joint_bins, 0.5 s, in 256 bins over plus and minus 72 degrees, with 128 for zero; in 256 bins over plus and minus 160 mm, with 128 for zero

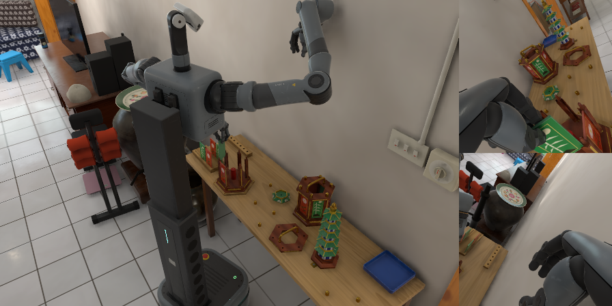R joints 69 83 -29 106 120 -86 -18, 520 -222 750, 1 -1 -100, 40 92 0, 38, tips 17 20 123, 26 74 125, 6 74 124, -13 40 67. L joints 20 71 -71 131 49 -26 -12, 335 93 267, 2 -11 -99, -23 97 -11, 0, tips 16 -38 123, 24 -53 125, 6 -54 124, -13 -42 57. Torso joints 926. Base. Camera -812 -994 1345, 60 54 -59, 65 -76 -4

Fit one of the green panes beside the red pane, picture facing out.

128 128 128 128 128 128 128 102 128 128 128 128 128 128 128 128 128 128 128 128 126 118 123 113 126 134 122 0 128 128 128 128 128 128 128 128 128 128 127 128 128 128 128 128
